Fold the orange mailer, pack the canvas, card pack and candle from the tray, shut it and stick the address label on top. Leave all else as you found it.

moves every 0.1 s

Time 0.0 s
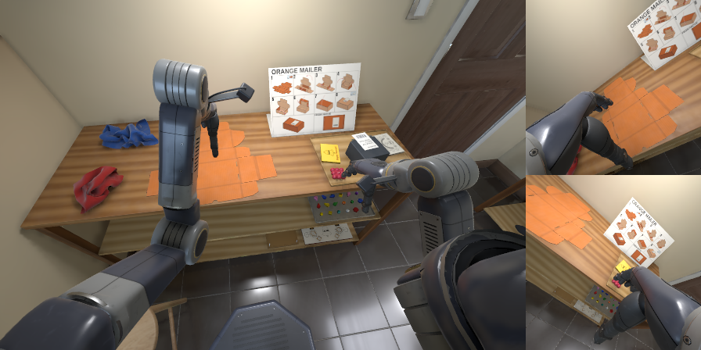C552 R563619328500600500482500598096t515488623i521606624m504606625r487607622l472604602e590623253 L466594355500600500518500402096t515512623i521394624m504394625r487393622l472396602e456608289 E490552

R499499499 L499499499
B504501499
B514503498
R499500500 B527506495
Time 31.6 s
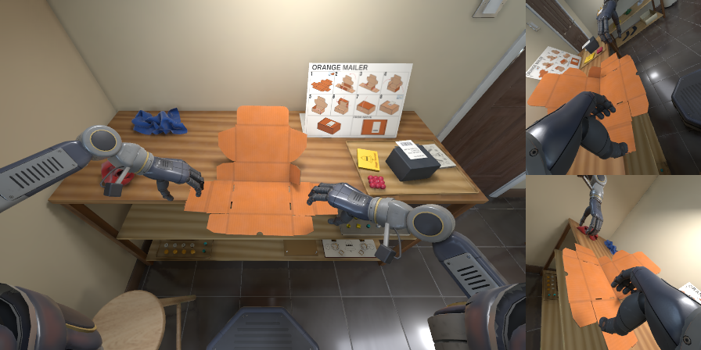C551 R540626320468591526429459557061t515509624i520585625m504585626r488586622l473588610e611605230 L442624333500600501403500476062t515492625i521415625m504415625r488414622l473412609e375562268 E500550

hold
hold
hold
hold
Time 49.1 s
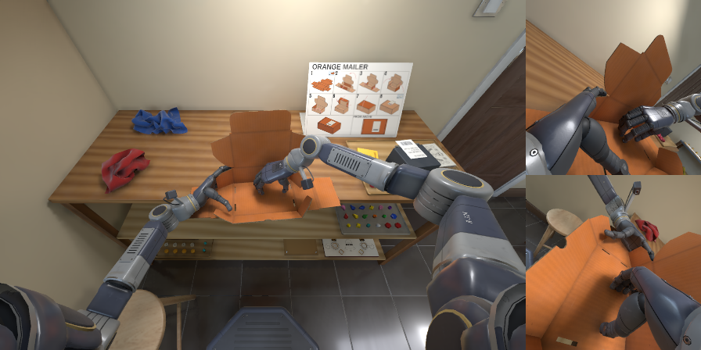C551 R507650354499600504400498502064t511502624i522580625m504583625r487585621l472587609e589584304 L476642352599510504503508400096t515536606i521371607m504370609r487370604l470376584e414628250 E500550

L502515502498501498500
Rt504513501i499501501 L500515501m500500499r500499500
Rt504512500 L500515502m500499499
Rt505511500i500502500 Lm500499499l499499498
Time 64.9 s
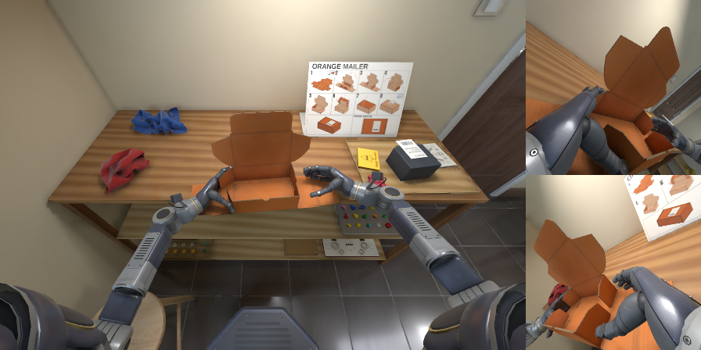C551 R540640356403524493492500600088t515495624i521598625m504598625r487598622l472599605e602613259 L478644352599514507506510401096t515537606i521371607m504370608r487369604l471379588e420631246 E500550

R501499505500500496500 Li500501500
R503497513501499487500 Ll499500499
R505497519502499479500 Ll499498498
R505499519502499477500 Li500500501l500497497
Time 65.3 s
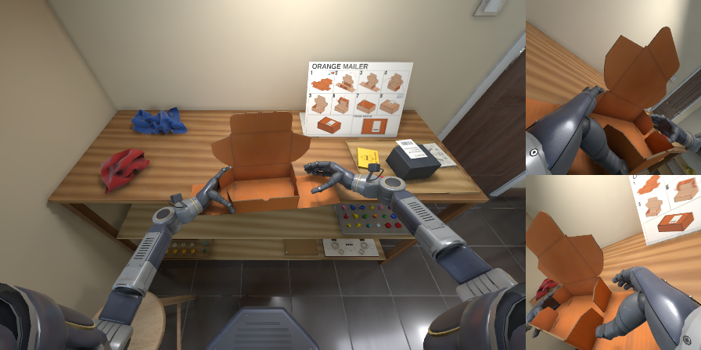C551 R541640360409541492491500600088t515495624i521598625m504598625r487598622l472599605e607607264 L478644352599514507506510401096t515537606i521371607m504370608r487369604l470380589e420631246 E500550

R504504515501500478500e515466522
R503509511501500480500e512469519
R502513507502500484500e507479513 Ll500499499
R501515503502500489500
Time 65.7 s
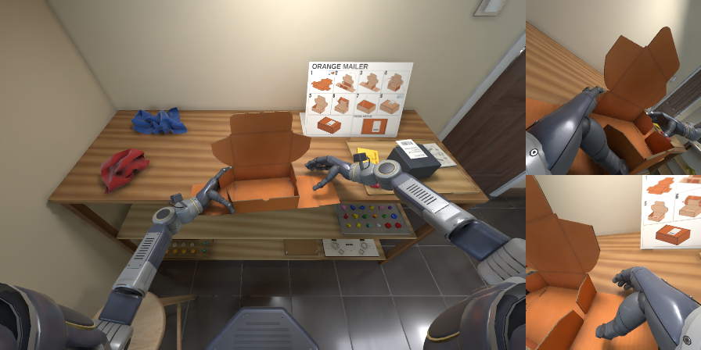C551 R543643365423564493491500600088t515495624i521598625m504598625r487598622l472599605e611595272 L478644352599514507506510401096t515537606i521370607m504370608r487369604l470378587e420631246 E500550

R500512497501500494500 Ll500499498
R500506491 Li500501500l500499498
R501502489500501499500 Li500501500
R500501491 L502511498497499493500i500500499
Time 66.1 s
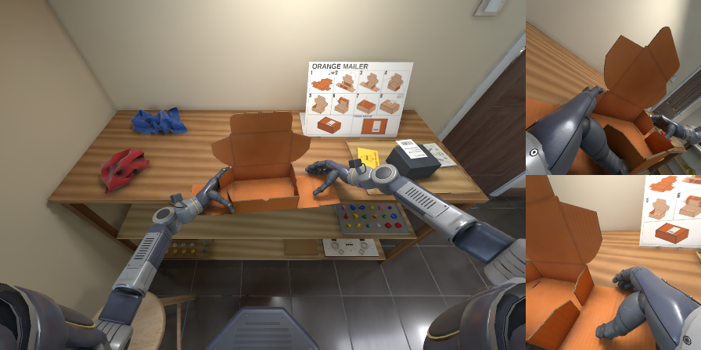C551 R544647363428569494491499600088t515495624i521598625m504598625r488600621l472599605e613594270 L478644352599515507506510401096t515537606i521371607m504370608r487369604l470376584e420631246 E500550

R500501492499502500500 L502511497497501493500
R500501491499503500500 L502511497497502493500t498497502
R501501490499503500500 L502511496497502493500i500500501
R500501489499503500500r499497501 L501511496497502493500l500501501
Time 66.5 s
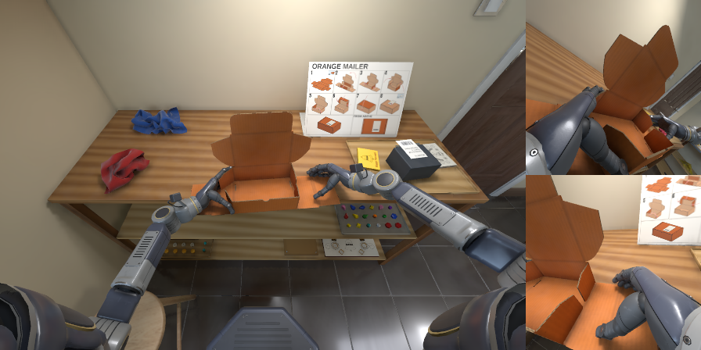C551 R544647359428570497495499600088t515495624i521598625m504598625r488601621l473599605e615593267 L478644351599515504502510401096t514536606i521369606m504370608r487369604l470376584e419631247 E500550

R500501491499503500500
R500501493r498495501l499499501 L502511497496501493500t500498501i500502502l500502502
R499501495499501500500r498494501 Lt500499501i500503502
Rr498493501 Lt501499501l500502502
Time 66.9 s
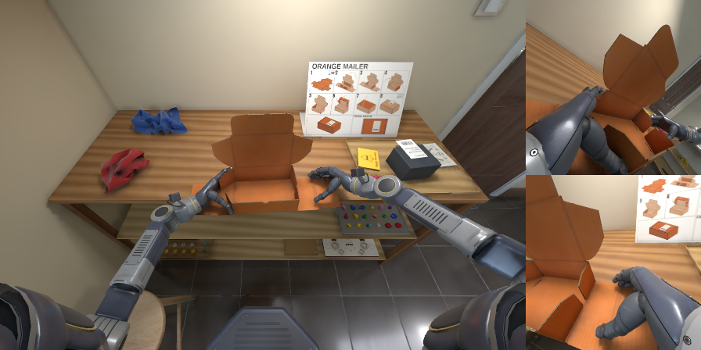C551 R545647356428570499498499600088t515495624i521598625m504598625r488603621l472599605e617591264 L478644350599515501500510401096t514536606i521369606m504370608r487369604l470377585e418630248 E500550

Rr499492501 L501510498l500502502
Li500502502l499502503
Rr499492501l499501499 Lt501499501l499502503
R500494497501496501500t500509500i500493500m500493500r500497501l500493503 Ll499503503
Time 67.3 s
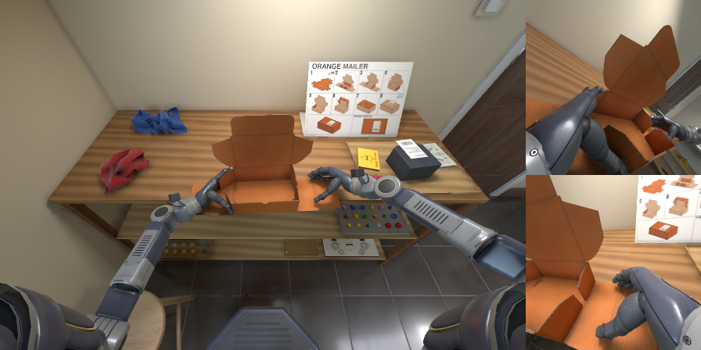C551 R545647356428570499498499600088t515495624i521598625m504598625r487601621l473597606e617591264 L478644350599515501500510401096t514536606i521370607m504370608r487369604l470380588e418630248 E500550

R503476493506487502500t500514500i500488500m500488500r500499501l500488503e499508489
R506467487511482502500t500513500i500489500m500488500r501500500l500487502e499511483 Lt501499501l500501501
R509474478516482500500t500513500i500489500m500488500l500488500
R510488469518484499500t500512500i500488500m500488500l500496500 Lt502499501
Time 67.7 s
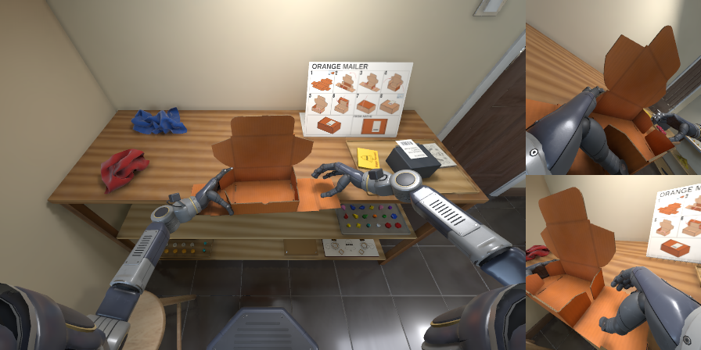C551 R547637349428569494476484596059t515511624i521585626m504584625r488600622l473581609e616597256 L478644350599515501500511401096t514536606i521370608m504370608r487369604l471381590e418630248 E500550

R512499463520487498500t500504500i500489500m500489500l500495500 Li501502501
R512508461522489498500t500502500i500495500m500495500e482530452 Li501501501
R511513463523490499500t500502500i500497500m500497500e476529457 Li501501500
R507519469523490499500e473528468 Ll501500500
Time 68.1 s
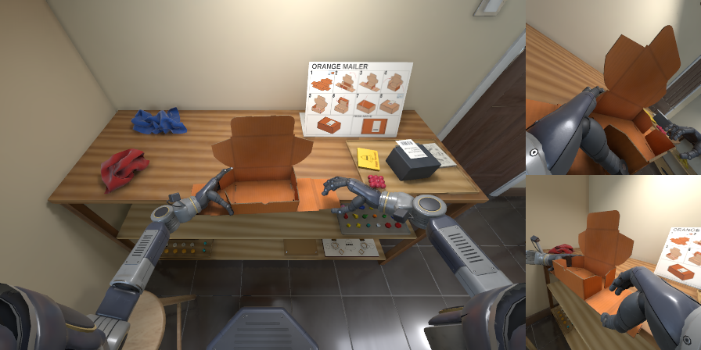C551 R553639334430571505460455580043t515517624i521575626m504575625r488600621l473576609e609609236 L477644350599515501499511401096t515536606i521370607m504370608r487369604l471381590e418630248 E500550

R504525476522489499500t500503500 Li500501500
R501531481522489500500t500504499i500496499m500498499r500499500 Ll500500499
R499534485522489501500t499500500i500499500m500500499r500497500
R498536486522489500500t500503500i500498500m500499500r500489500 Ll500499499
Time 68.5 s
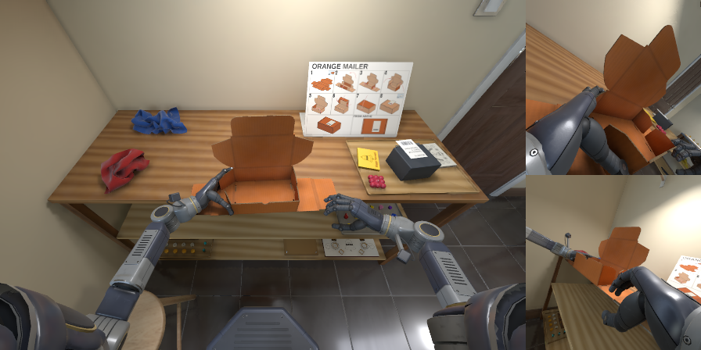C551 R554649326429568517451434557037t515521624i521572625m504573625r488600621l473576609e596620231 L478644350599515501499511401096t515536606i521371607m504370608r487369604l471381589e418630248 E500550

R498536487522489500500t500499501i500502501m500501501r500480501e487511514
R498536489520491500500i500502500r500482500e493507519
R496537494515493500500m500501500r500486500e495505523 Ll500501501
R494534502510497500500e495505523
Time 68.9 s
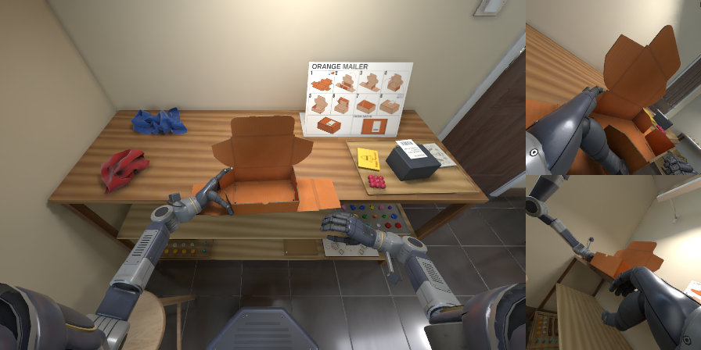C551 R553666321425560528446420525039t515520625i521574625m504574626r488578622l473576609e591624238 L478644350599515501499511401096t515536606i521371607m504370608r487369604l471380589e418630248 E500550

R492525511504503499500 Lt502499500
R492515519501509499500
R492504523500513499500
R494493522499513499500 Li500500501
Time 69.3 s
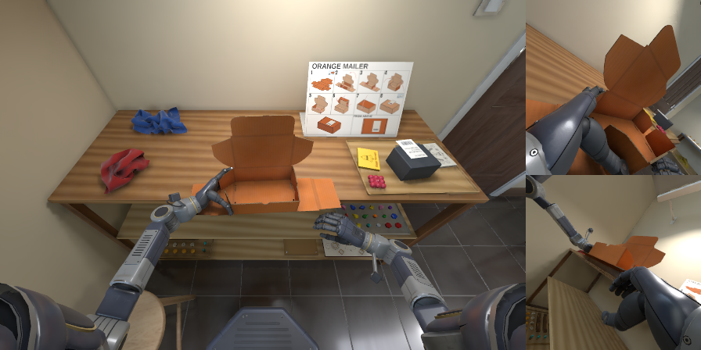C551 R550673327427558536448419526039t515520625i521574625m504574625r488575622l473576609e587627242 L478644350599515501499511401096t515537605i521371607m504370608r487369604l471381589e418630248 E500550

R497481515499510498500 Lt501498502
R499473509499505497500e500498484
R500468507498500497500e510493492
R500468508498496498500e517491501
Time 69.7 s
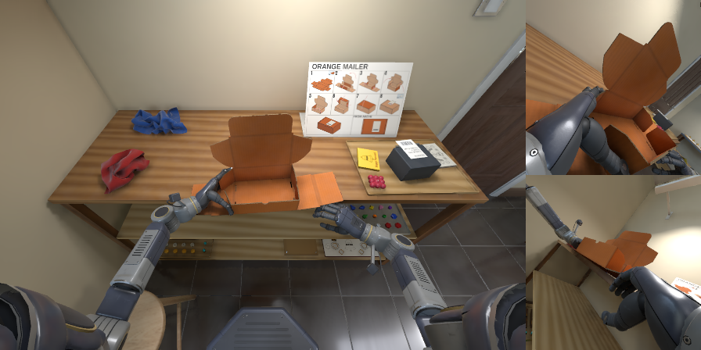C551 R549663333434562542448421533039t515520625i521574625m504573625r488574622l473576609e587627236 L478644350599515501499511401096t516537606i521369607m504370608r487369604l471381589e418630248 E500550

R498468510499493498500e521490510 Lt500498501i500502501
R497467510499492497500e523487514 L501511498
R497463510498492496500e524483515 Ll499500500
R498460509498492496500e525481516 Lt499499501i500504503
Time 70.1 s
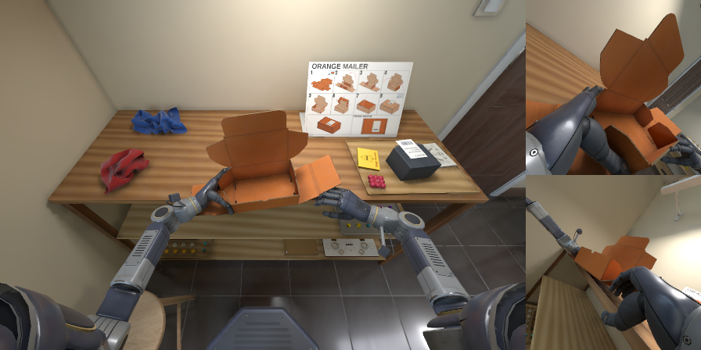C551 R549649337433566533441425529038t515520625i521574625m504572625r488574622l473576609e596621241 L477644350599514502500511401096t516536606i521367605m504370608r487369604l471381589e419630248 E500550

R498459508498492496500e524480518
R495461509498492495500m499503501e523478521 Li500506504l499501501
R490463510497490494500e521475528 L501511498496500493500t499500500
R482466512497488493500m500502500e518473536 Li501505503
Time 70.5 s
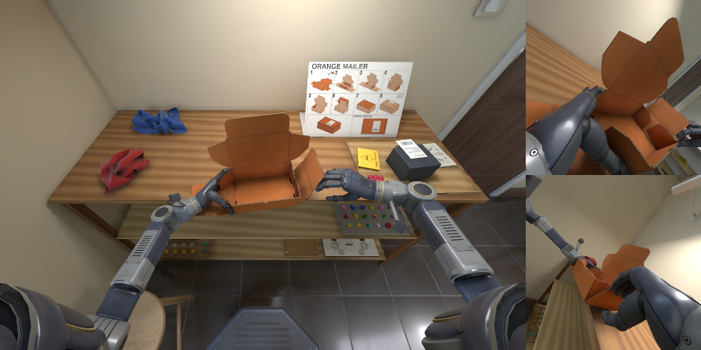C551 R547632340434572522432431522039t515520625i521574625m504574626r488574622l473576609e606611251 L478644350599515501500511401096t515536606i521370606m504370608r487369604l471381589e418630248 E500550

R473473514498487491500e512472544
R474482512499489492500e506477539
R485491507499494496500m500499500
Li501502502
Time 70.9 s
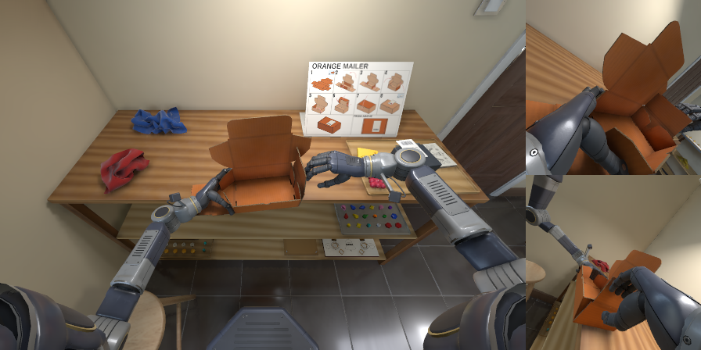C551 R538623344440579510422439513039t515520625i521573625m504575625r488574622l473576609e610601266 L478644350599515501500511401096t515537606i521372607m504370608r487369604l471381589e419630247 E500550

hold
Li501501502l500501501
Lt501499500
hold
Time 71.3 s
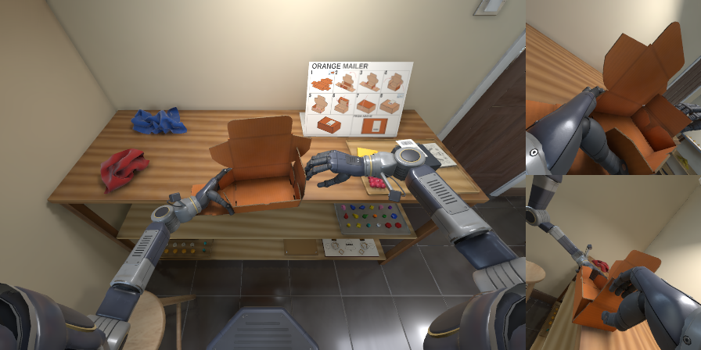C551 R538623344439579510422438513039t515520625i521573625m504574625r488574622l473576609e610601266 L478644350599515501500511401096t515537606i521370608m504370608r487369604l471382590e418630248 E500550

R498499500
Li501502501
R498500500
R498500500i500502501 Lt501500501
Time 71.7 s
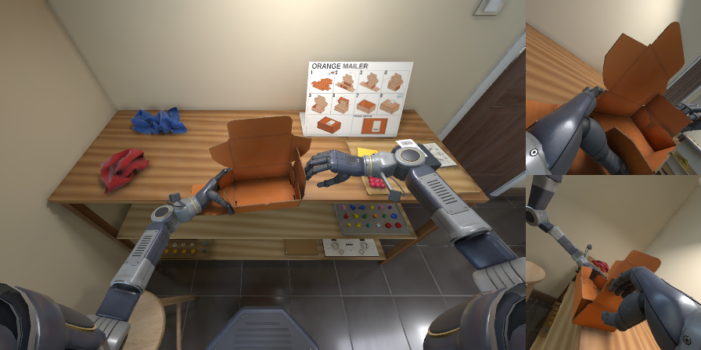C551 R538623344439579510422438513039t515520625i521573625m504574625r488574622l473576609e610601266 L478644350599515501500511401096t515536605i521371607m504370608r487369604l471382590e418630248 E500550

hold
Li500501501m500503503r500503503l500499500
Ri500502500 L501509500495496493500t500495504i500503502m500502501r500507506e509503495
R497500501 L501508502493492492500l500499500e514505489
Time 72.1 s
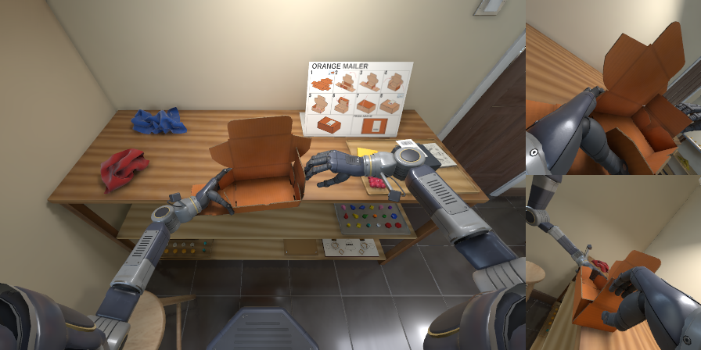C551 R538623344439579510422438513039t515520625i521573626m504574625r488574622l473576609e610601266 L478644350599515503502510401096t515536606i521371608m504372610r487372607l471381590e419630247 E500550

R488502508500495498500i500503500 L502507502493490492500t500495504i500503502m500501500e518507486
R478505516500490495500 L502506502493489492500t501495504r500502502
R474509520500489492500 L501506502492491492500r500501501
R475513519500490490500i500501500 L501506500491494493500
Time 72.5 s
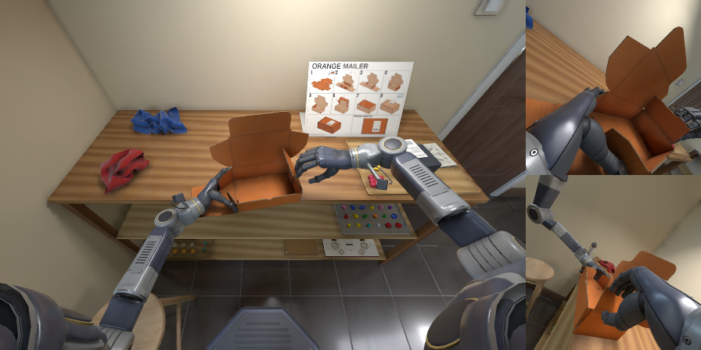C551 R531625350444583503417444504039t515520625i521574626m504574625r488574622l473576609e606597279 L478643352598513513512505401096t511535608i521374610m504372610r487376611l471380589e422632243 E500550

R480515514501492487500 L501506498490496493500t503495504i500502501m500501501r500501501l500501501
R486516510503496484500e492481523 L500506498490497493500
R491514508506499483500e498481515 Lt503495503i500502501m500501501r500501501l500502502
R494510507507501484500e501483509 Lt503496503i500501501m500501501r500501501
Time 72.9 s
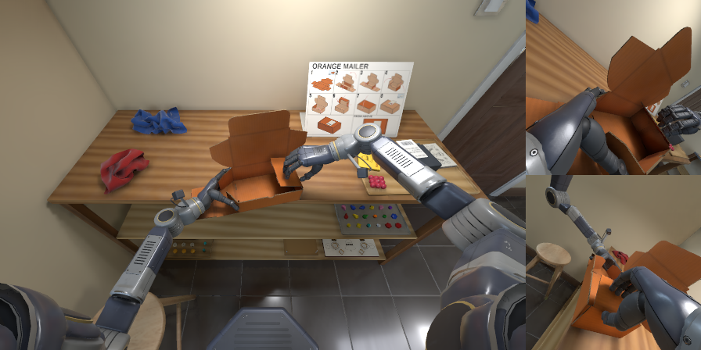C551 R526632355463593503407463495041t515519625i521575626m504574625r488574622l473576609e602590290 L479642352598513513513499401096t512533609i521375610m504373611r488377611l472380589e420631242 E500550

R496505504505501489500 Lt503496503r500502501
Ri499499499 Li500501501
Rt500501499i499498499 Lt503498502i500501501
R500501500 Lt503499501i500500501
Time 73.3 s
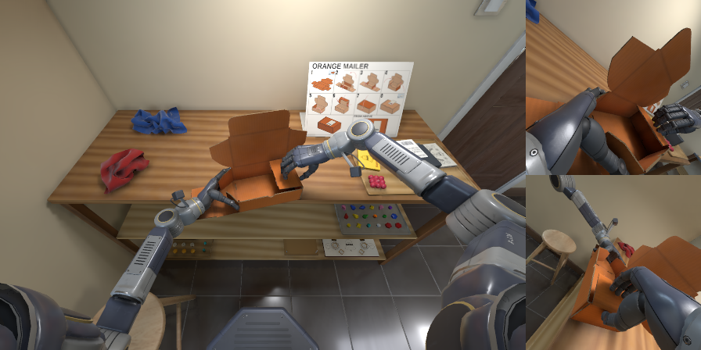C551 R525633356472596507404472494041t515519625i521576625m504574625r488574622l473576609e602587291 L478642352598512513514499401096t512532610i521375611m504374612r488377612l472380590e420631242 E500550

Rt500502499i500498500 Lt503499500
Rt500501500i501501500r500499500 Lt503499500i500500499m500499500
Rt500506499i501498500m500498499r500495500l500495500 Lt503499500
Rt501512498i500495499m500496499 Lt502500500
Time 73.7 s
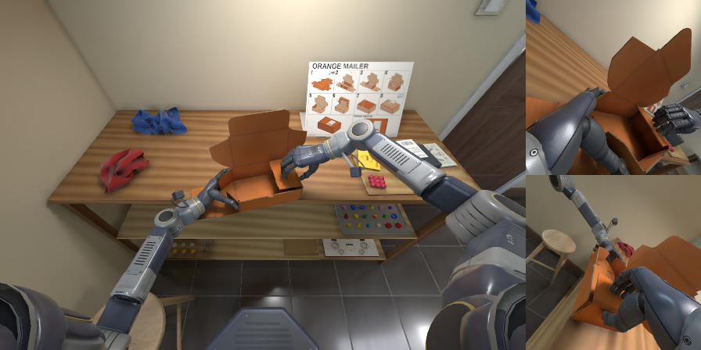C551 R525633356472596507404472494039t515520624i521575625m504574625r488573622l473575609e602587291 L478642352598512514514498401096t513533609i521375610m504373612r488377612l472381590e420631242 E500550

Rt501515497i500493499m500496499 Li500499500
Rt501513498 Lt502497502i500500501m500501500
Rt500509499i500496500m500498500r500498500l499498500 Lt502496503i500501502
Rt500505499i500499500m500499500 Lt502497502i500501501
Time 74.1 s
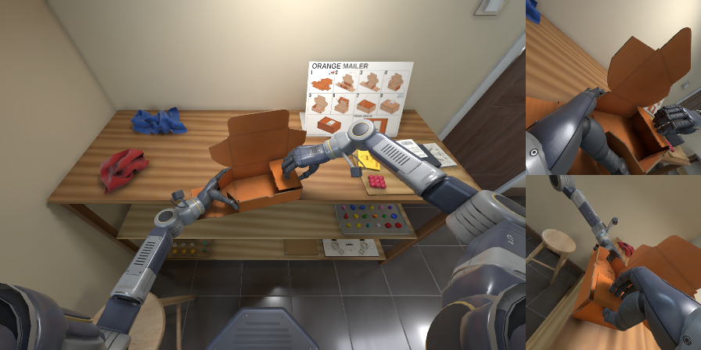C551 R526634356472596507404472495031t515524624i521571624m504570624r488569622l473571609e602587291 L478642352598512514514498401096t513533609i521374611m504374612r488377612l472381590e420631242 E500550

Rt500503500m500500501l500499500 Lt502498501
Rt500501500i500501501m500502501 L501509498t502499501m500499500
Rt500501500i500502501 L501511499t502500501
R497500502500499500500t500501500 L501512499i500500499
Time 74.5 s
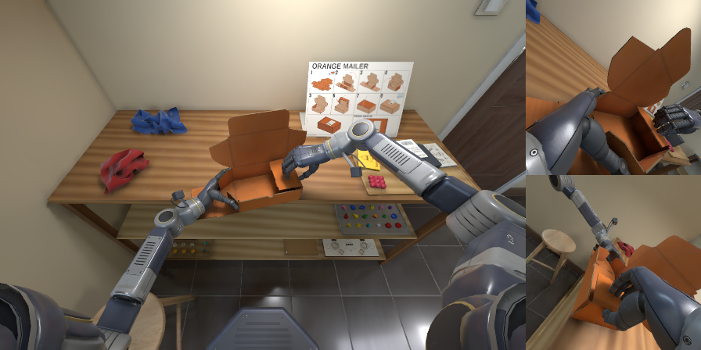C551 R526633356472596507404472495033t515523624i521571625m504571625r488568622l473570609e602587291 L478643352598512514514499401096t514533609i521375611m504373612r488377612l472381590e421631242 E500550

R497502510500496498500t500501500i500502500 Lm500500499
R497503518502492497500t500501500 Lt501499500
R496504520505491495500i500499500m500499500r500498500l500498500 Li500499500
R497506517509492493500t500498500i500499500m500501500r500505500l500505500 L500511498494498494500
